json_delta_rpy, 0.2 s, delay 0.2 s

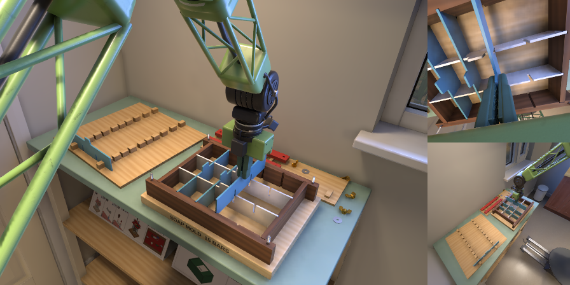R 893 -167 108, -1 0 -100, -31 -95 0, 3. Base. Camera 256 -281 632, 80 24 -55, 31 -95 3

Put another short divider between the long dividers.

{"arm": {"position": {"x": 0.1, "y": -0.1, "z": -13.3}, "grip": 0.00}}
